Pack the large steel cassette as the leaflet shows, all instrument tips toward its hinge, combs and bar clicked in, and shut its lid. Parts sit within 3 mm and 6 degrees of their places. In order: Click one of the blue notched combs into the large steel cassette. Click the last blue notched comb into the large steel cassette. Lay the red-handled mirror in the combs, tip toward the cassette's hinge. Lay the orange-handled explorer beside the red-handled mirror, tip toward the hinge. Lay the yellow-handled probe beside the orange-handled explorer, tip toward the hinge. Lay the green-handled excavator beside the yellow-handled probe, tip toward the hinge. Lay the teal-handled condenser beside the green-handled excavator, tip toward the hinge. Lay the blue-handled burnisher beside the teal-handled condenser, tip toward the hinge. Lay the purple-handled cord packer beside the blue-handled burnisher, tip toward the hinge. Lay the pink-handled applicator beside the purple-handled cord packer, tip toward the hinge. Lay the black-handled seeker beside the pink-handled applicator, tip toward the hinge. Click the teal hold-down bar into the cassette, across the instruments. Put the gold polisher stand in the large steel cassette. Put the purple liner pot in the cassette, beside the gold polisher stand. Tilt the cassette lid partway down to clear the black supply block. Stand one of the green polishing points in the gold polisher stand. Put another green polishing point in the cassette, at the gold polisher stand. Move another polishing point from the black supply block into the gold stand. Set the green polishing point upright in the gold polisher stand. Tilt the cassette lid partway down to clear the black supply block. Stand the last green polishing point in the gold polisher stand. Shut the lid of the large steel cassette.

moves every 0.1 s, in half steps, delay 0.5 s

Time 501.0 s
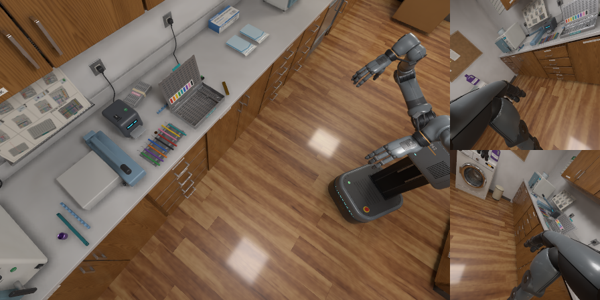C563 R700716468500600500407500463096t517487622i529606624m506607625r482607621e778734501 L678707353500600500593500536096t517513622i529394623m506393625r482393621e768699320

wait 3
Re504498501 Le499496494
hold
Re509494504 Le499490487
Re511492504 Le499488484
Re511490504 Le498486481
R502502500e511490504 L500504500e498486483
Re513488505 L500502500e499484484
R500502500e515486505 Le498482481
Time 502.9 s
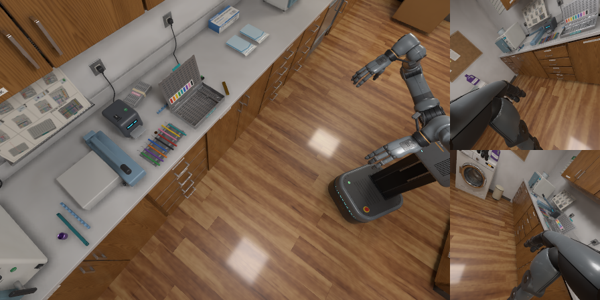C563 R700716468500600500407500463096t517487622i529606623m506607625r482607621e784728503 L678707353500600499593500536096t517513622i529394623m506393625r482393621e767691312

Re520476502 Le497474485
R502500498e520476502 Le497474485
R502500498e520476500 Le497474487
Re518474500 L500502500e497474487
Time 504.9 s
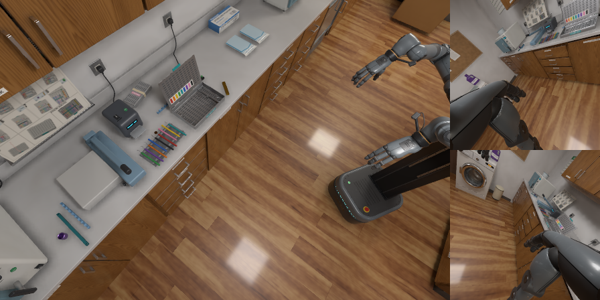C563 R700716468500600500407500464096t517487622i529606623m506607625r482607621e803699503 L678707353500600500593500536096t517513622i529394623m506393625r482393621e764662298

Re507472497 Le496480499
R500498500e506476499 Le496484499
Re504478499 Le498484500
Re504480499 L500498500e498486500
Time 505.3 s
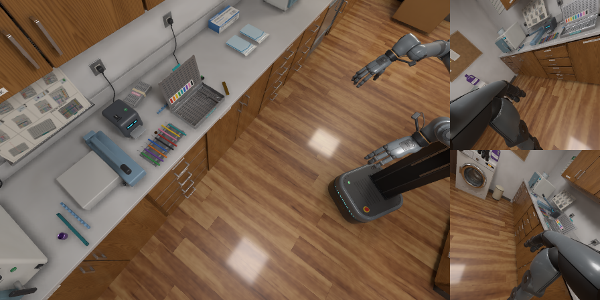C563 R700716468500600500407500463096t517487622i529606623m506607625r482607621e806691502 L678707353500600500593500536096t517513622i529394623m506393625r482393621e763657297

R502498500e504482499 Le498488500
Re504484499 Le498488500
hold
Re500490500 Le498494500
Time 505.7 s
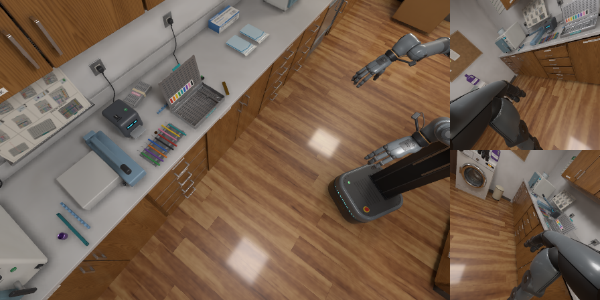C563 R700716468500600500407500463096t517487622i529606623m506607625r482607621e807684502 L678707353500600500593500536096t517513622i529394623m506393625r482393621e762652297

hold
hold
hold
hold
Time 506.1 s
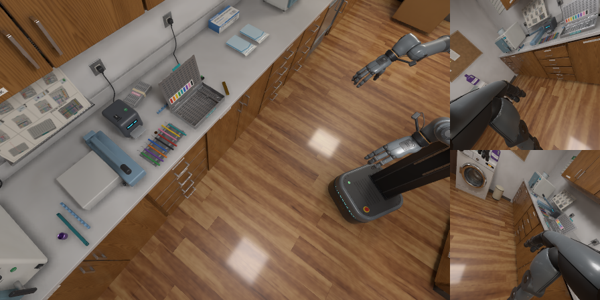C563 R700716468500600500407500464096t517487622i529606623m506607625r482607621e808680502 L678707353500600500593500536096t517513622i529394623m506393625r482393621e762649297

hold
L500498498 B503500500
R500498498 B507500500
B511500500
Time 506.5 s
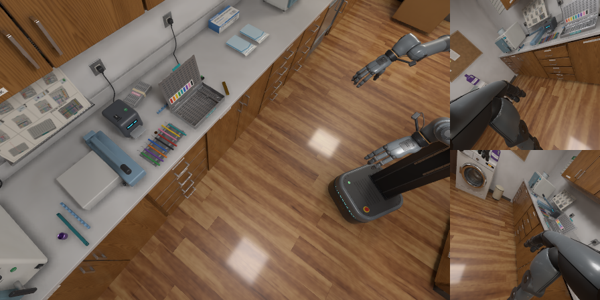C563 R700716468500600500407500464096t517487622i529606623m506607625r482607621e808679502 L678707353500600500593500536096t517513622i529394623m506393625r482393621e761649296

B516500500
R496500499 B521500500
B525500499
B529500499
B534500499
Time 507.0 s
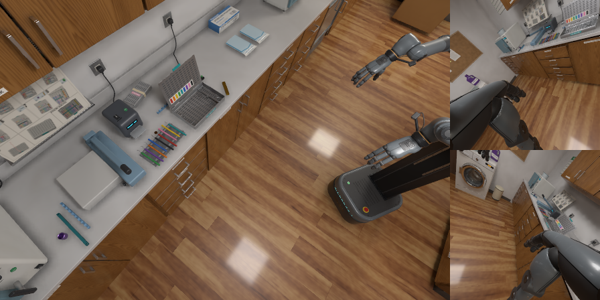C563 R699715467500600500407500464096t517487622i529606623m506607625r482607621e807679501 L676707353500600500593500536096t517513622i529394623m506393625r482393621e760649296

B538500500
B541500500
B545500499
B549500499
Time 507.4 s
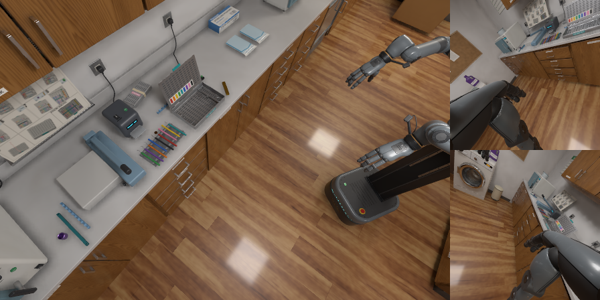C563 R690716464500600500407500464096t517487622i529606623m506607625r482607621e799679498 L667707349500600500593500536096t517513622i529394623m506393625r482393621e752649293

B553500499
B556500499
B559500499
B561500499
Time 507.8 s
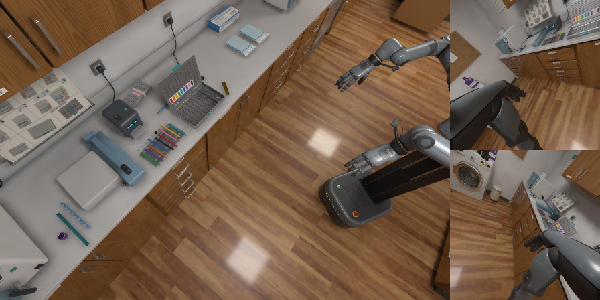C563 R674715458500600500407500464096t517487622i529606623m506607625r482607621e784679492 L651707343500600500593500536096t517513622i529394623m506393625r482393621e737649287

B563500499
B567500499
B568500499
B570500499
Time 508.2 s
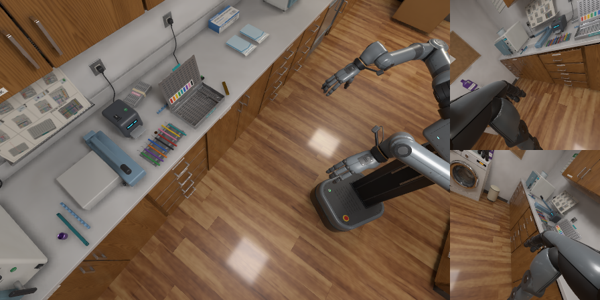C563 R652715450500600500407500464096t517487622i529606623m506607625r482607621e764679484 L629707335500600500593500536096t517513622i529394623m506393625r482393621e716649279

B572500499
L500500500 B573500499
B573500498
B574500498
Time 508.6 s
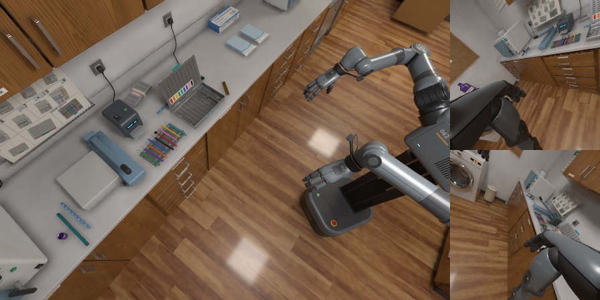C563 R626715440500600500407500464096t517487622i529606623m506607625r482607621e738679474 L603707325500600500594500535096t517513622i529394623m506393625r482393621e689649269

B575500498
B576500499
B575500499
B575500499
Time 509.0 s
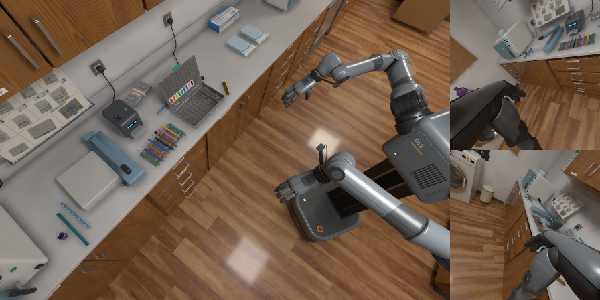C563 R597716429500600500407500465096t517487622i529606623m506607625r482607621e709679463 L573707314500600500594500535096t517513622i529394623m506393625r482393621e660649258

B574500499
B574500499
B571500499
B570500499
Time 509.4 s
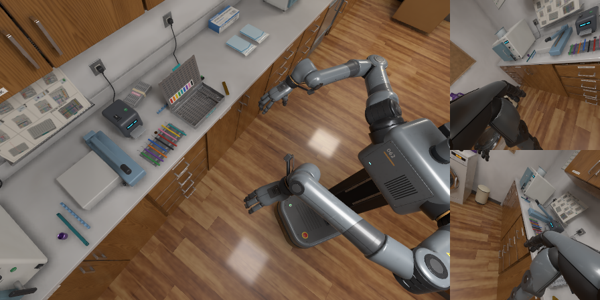C563 R567715418500600500406500465096t517487622i529606623m506607625r482607621e679679452 L543707304500600500594500535096t517513622i529394623m506393625r482393621e629649247

B569500499
B567500499
B563500499
B561500499
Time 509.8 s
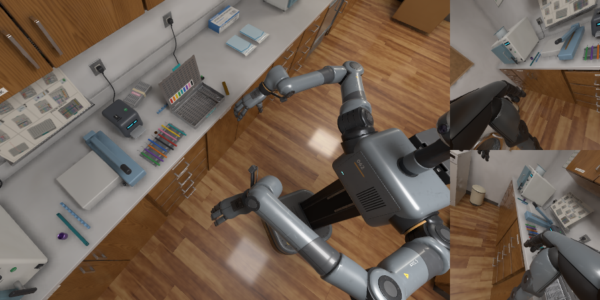C563 R536716407500600500406500465096t517487622i529606623m506607625r482607621e649679440 L512707293500600500594500535096t517513622i529394623m506393625r482393621e598649236

B558500499
B555499499
B553499499
B549500500
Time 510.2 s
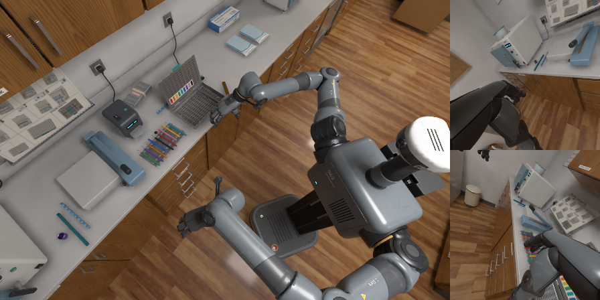C563 R509716397500600500406500465096t517487622i529606623m506607625r482607621e621679430 L484707283500600500594500534096t517513622i529394623m506393625r482393621e570649225

B546500501
B542500500
B538500499
B533500500
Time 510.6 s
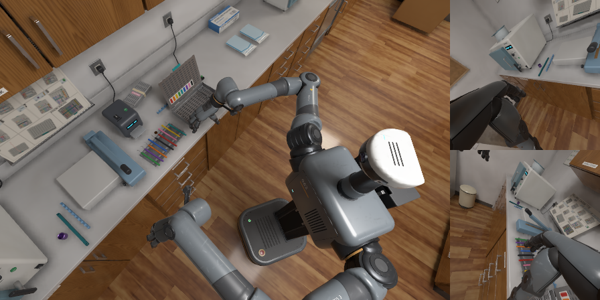C563 R486716389500600500406500466096t517487622i529606623m506607625r482607621e598679421 L461707275500600500594500534096t517513622i529394623m506393625r482393621e546649217

B529500500
B525500500
B521500500
B516500500
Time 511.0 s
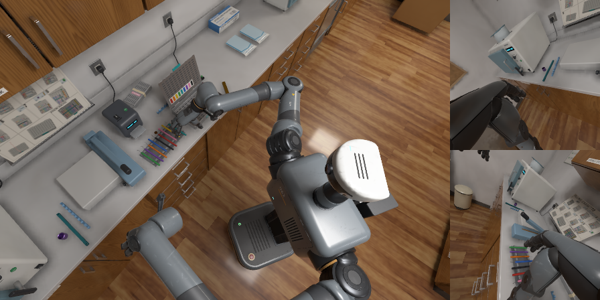C563 R467716382500600500406500466096t517487622i529606623m506607625r482607621e579679414 L442707268500600500594500534096t517513622i529394623m506393625r482393621e526649210

B512500500
B507500499
hold
B501500495
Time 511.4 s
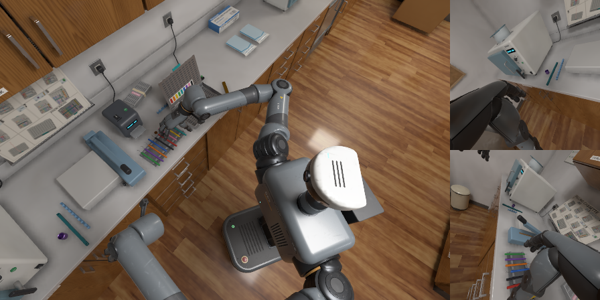C563 R456716378500600500406500466096t517487622i529606623m506607625r482607621e566679410 L431707264500600500594500534096t517513622i529394623m506393625r482393621e514649206

B503500488
B506500480
R498502502 L496502501 B509499472
R498502502 B511499465
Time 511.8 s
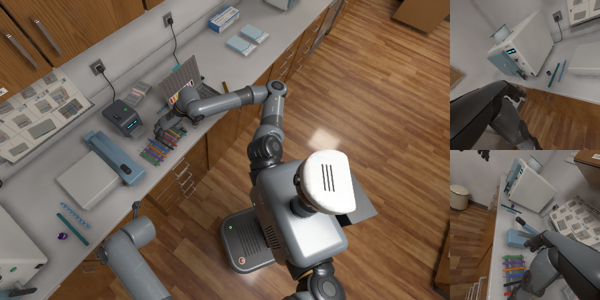C563 R452716377500600500406500466096t517487622i529606623m506607625r482607621e561679408 L426707263500600500594500534096t517513622i529394623m506393625r482393621e509649204

B513499458
L502498502 B514499453
B517499446
R502500502 L502500502 B518499441
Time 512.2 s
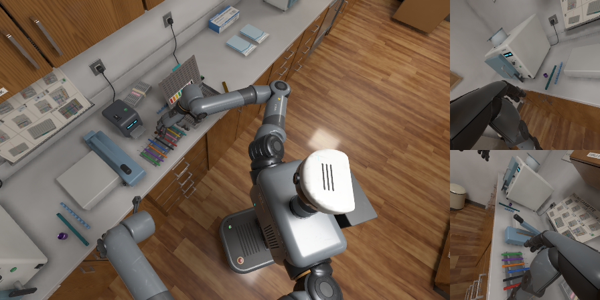C563 R455715381500600500405500470096t517487622i529606623m506607625r482607621e564679408 L424707268500600500595500530096t517513622i529394623m506393625r482393621e505649205

B520498436
B522498430
L500500502 B523498427
B524498425
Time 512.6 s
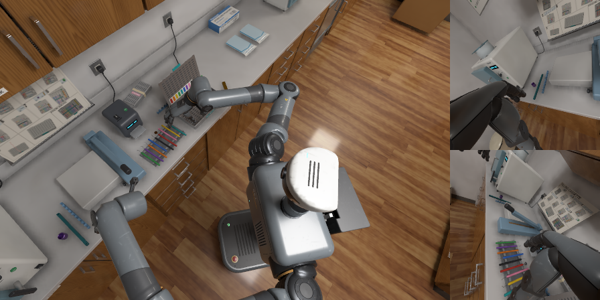C563 R462715395500600500401500483096t517487622i529606623m506607625r482607621e573679407 L417707287500600500599500517096t517513622i529394623m506393625r482393621e490649213

B524498422
B525498419
R502500500 B526498418
R502500500 B526497417
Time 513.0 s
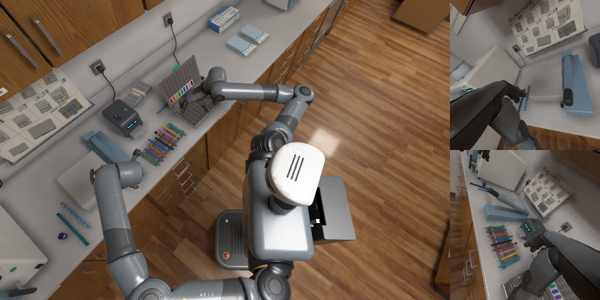C563 R477716414500600500400500503096t517487622i529606623m506607625r482607621e588679403 L411707318500600500600500496096t517513622i529394623m506393625r482393621e468649230

L500500502 B525497417
B525497419
B525498424
B524498425
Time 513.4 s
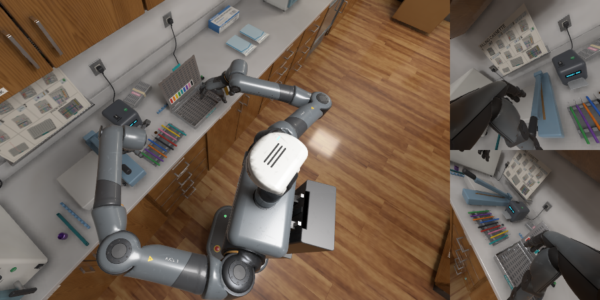C563 R499715432500600500404500527096t517487622i529606623m506607625r482607621e604679394 L412707354500600500596500472096t517513622i529394623m506393625r482393621e446649255

B523498426
B522498427
B520498434
B519498438
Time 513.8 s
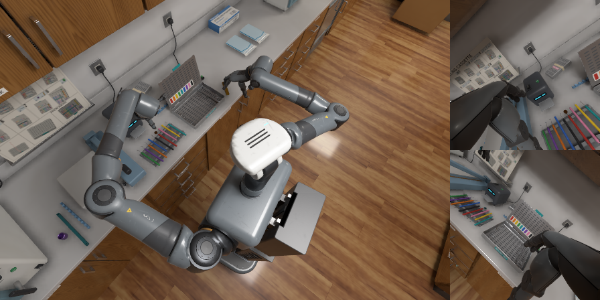C563 R527716444500600500414500551096t517487622i529606623m506607625r482607621e618679381 L422707392500600500586500449096t517513622i529394623m506393625r482393621e431649287

B517498444
R498498498 L499498496 B515498450
B514498456
B512499463
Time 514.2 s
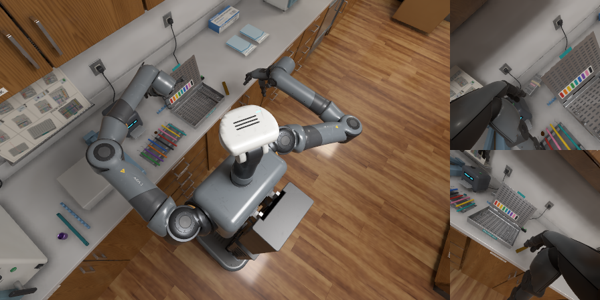C563 R552716449500600500427500568096t517487622i529606623m506607625r482607621e628679367 L438707421500600500573500431096t517513622i529394623m506393625r482393621e423649317

R498500500 L498500500 B509499470
B506499477
B504499482
R498498498 L499498496 B502499490
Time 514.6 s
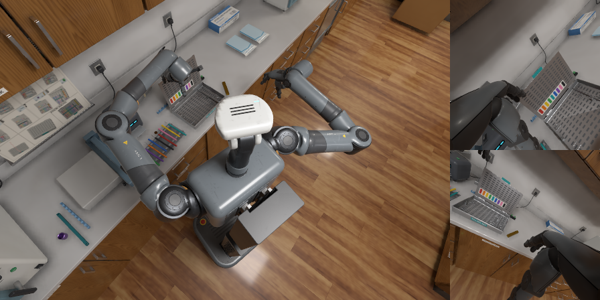C563 R572716449500600500440500580096t517487622i529606623m506607625r482607621e633679355 L455707440500600500560500420096t517513622i529394623m506393625r482393621e423649341

hold
hold
hold
hold
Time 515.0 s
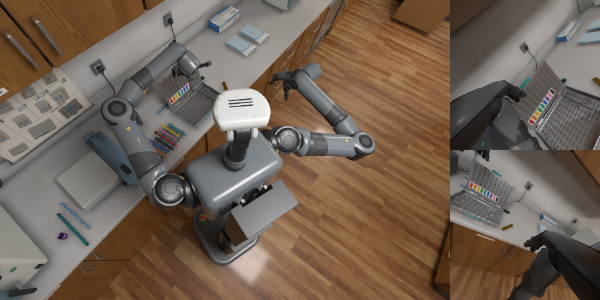C563 R581716448500600500446500584096t517487622i529606623m506607625r482607621e634679348 L464707448500600500554500416096t517513622i529394623m506393625r482393621e424649354

B500500500
Lr500502501
Lr502525501
Lr505554485
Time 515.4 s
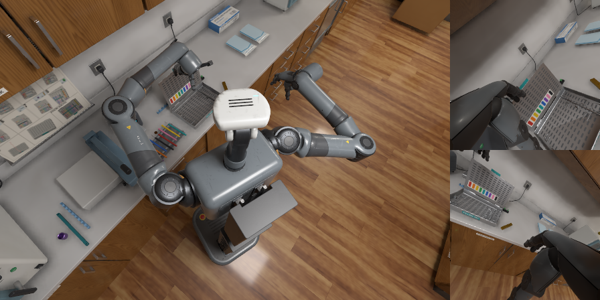C563 R582716448500600500447500585096t517487622i529606623m506607625r482607621e635679347 L465707449500600500553500415096t517513622i529394623m506393625r482393621e424648356

Lr505560459
Lr502539447
hold
hold
Lr500500495
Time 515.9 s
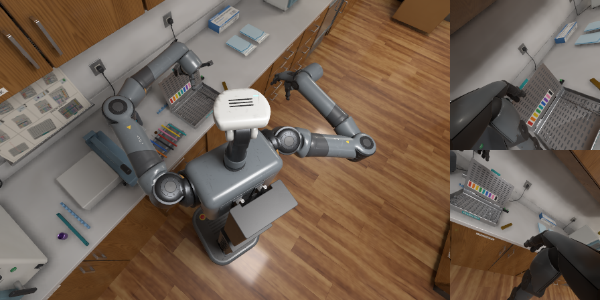C563 R582716448500600500447500585096t517487622i529606623m506607625r482607621e635679347 L465707449500600500553500415096t517513622i529394623m506393625r483399622e424648356

L498502500t500497501i500503501m500503500
L489508496500496500500t500492502i499508501m500509500
L478518489500492500500t500488502i499511501m500512500
L468528485502490502500t500490501i499512500m500512500
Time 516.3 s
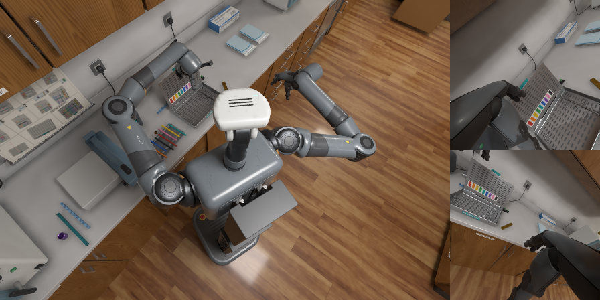C563 R582716448500600500447500585096t517487622i529606623m506607625r482607621e635679347 L465707449500600500553500415096t517513622i529394623m506393625r487459572e424648356

L461536483502486502500t500489500i499511500m500512500
L461540483502486502500t500490500i499512500m500512500
L461542483502486502500t500490500i499512500m500512500
L463542484500486502500t500489500i499511500m500512500
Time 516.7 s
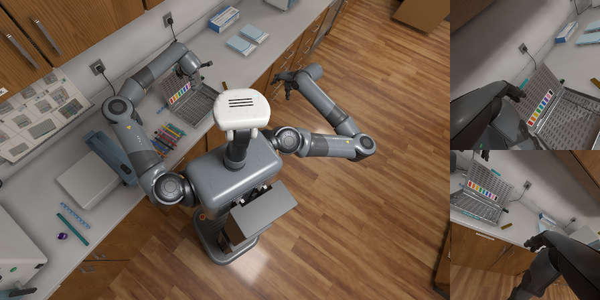C563 R582716448500600500447500585096t517487622i529606623m506607625r482607621e635679347 L464708448500600500554500416096t517510623i529398625m506397625r487459567e424649356

L463542484500486502500t500490500i499512500m500512500
L463542484502488502500t500491500i499512500m500512500
L463542484502488502500t500491500i499506500m500510500
L460542485500486500500t500490500i499506500m500505500
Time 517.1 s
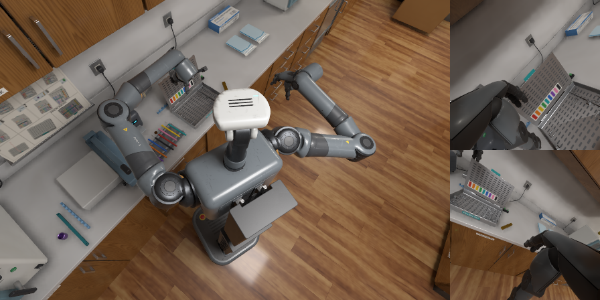C563 R582716447500600500447500585096t517487622i529606623m506607625r482607621e635679347 L456715445498600501561502421067t517496624i527413625m506412625r487459567e420650353

L462544486500486500500t500498499i500503499m500502499
L464544488502488502500t501488497i499509498m500507498r500500498
L463546490502490502500t500496500i500501500m500501500r500501500
L462544496502490500500t500492499i500503500m500503500r500500499
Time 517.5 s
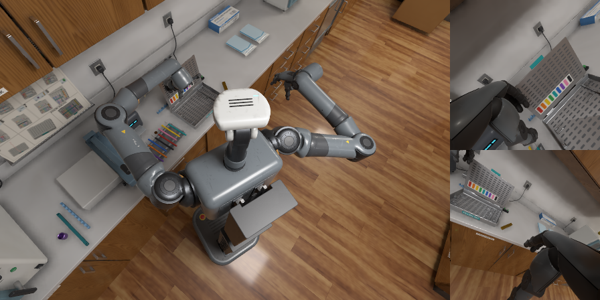C563 R582716448500600500447500585096t517487622i529606623m506607625r482607621e635679347 L448724442497600501569503427040t517484624i526428625m506427625r487459567e417653351

L463544500502492500500t501485496i500506498m500506498r500500497
L462546504t500499500i500499500m500501500r500500501
L465546511502498500500t499506501i500496501m500497501
L465544519t499510503r500500502
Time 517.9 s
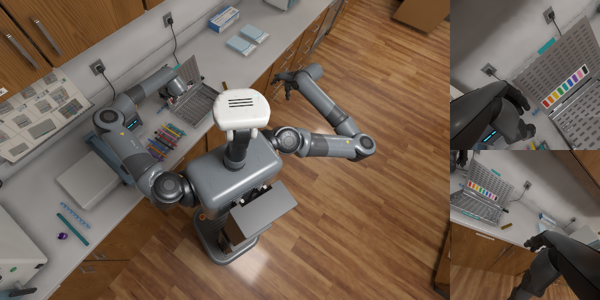C563 R582716448500600500447500585096t517487622i529606623m506607625r482607621e635679347 L440734439496600501576504435025t517476623i525435624m506434624r487459566e414657350

L468544524
L469544528502502498500
L471542529m500499500
L473542529
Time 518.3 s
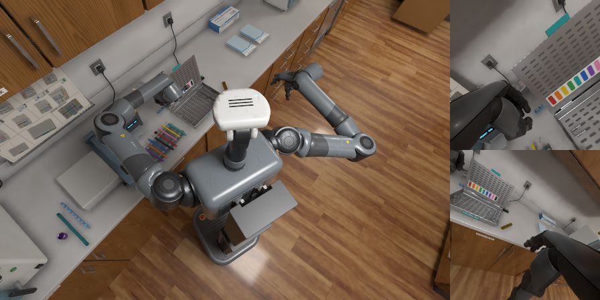C563 R582716447500600500447500585096t517487622i529606623m506607625r482607621e635679347 L431744439496600502579505439007t518463621i525440623m506440623r487460564e413662350

L475544531
L479544532
L482542529500498500500
L485534521
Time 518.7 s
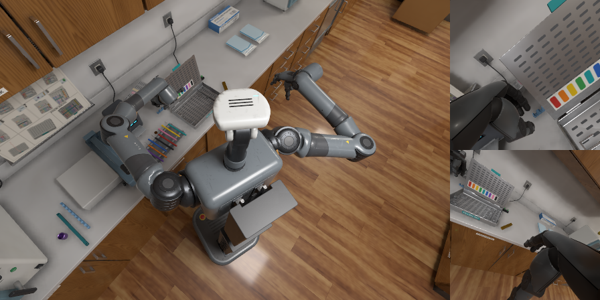C563 R582716448500600500447500585096t517487622i529606623m506607625r482607621e635679347 L424754444496600503579505439022t517473624i525434625m506435624r487460567e415669352

L490524516500498500500
L496512507
hold
hold
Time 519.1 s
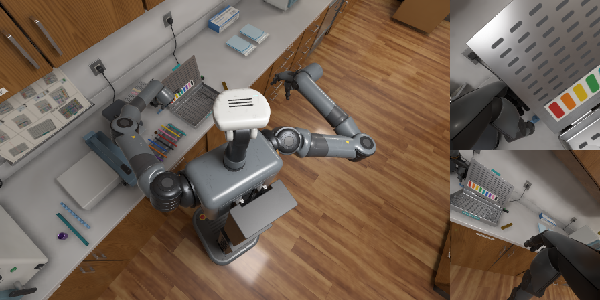C563 R582715447500600500447500585096t517487622i529606623m506607625r482607621e635679347 L419763450496600503579505439023t517473624i525434625m506434624r487460567e420677355

hold
hold
L500510498
L502522498502500498500
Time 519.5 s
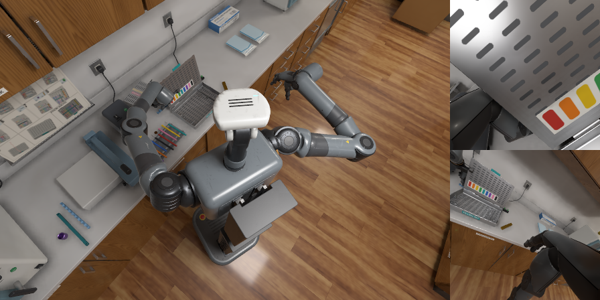C563 R582716448500600500447500585096t517487622i529606623m506607625r482607621e635679347 L417769454497600502580504440023t517473624i525434625m506434624r487460567e425682358

L502524498
L500520498
hold
L500504500
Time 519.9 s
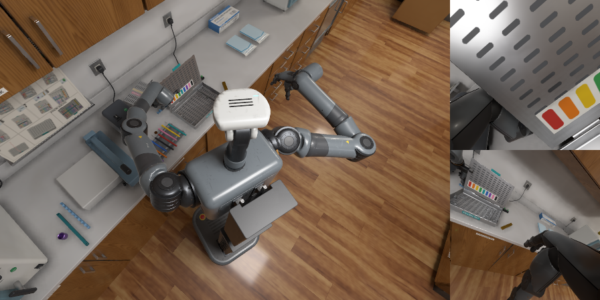C563 R582716448500600500447500585096t517487622i529606623m506607625r482607621e635679347 L417769454496600502580504440023t517473624i525434625m506434624r487460567e425682358

L500500500
Lt500494500i500505500m500505500
hold
Lt500494500i500505500m500505500
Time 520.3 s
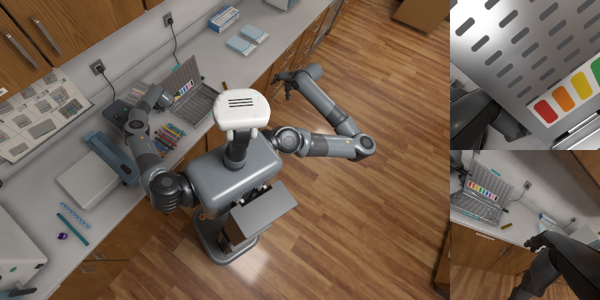C563 R582716448500600500447500585096t517487622i529606623m506607625r482607621e635679347 L417774453497600503580504440023t517473624i525434625m506434624r487460567e426685358

Lt500494500i500505500m500505500
Lt500495500i500505500m500505500
Lt500495500i499505500m500505500
Lt500499500i500501500m500501500
Lt501487495i500506497m500505497r500500499
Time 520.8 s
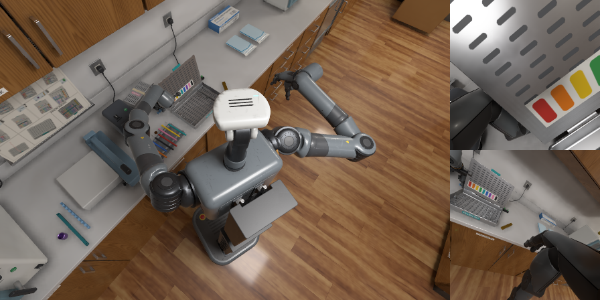C563 R582716448500600500447500585096t517487622i529606623m506607625r482607621e635679347 L417774453497600503580504440015t517469624i525438625m506437625r487460567e426685358

Lt503476490i499511495m500510495r500500497
Lt504469485i499515493m500514492
Li499515494r500500497
Li499516494r500500497
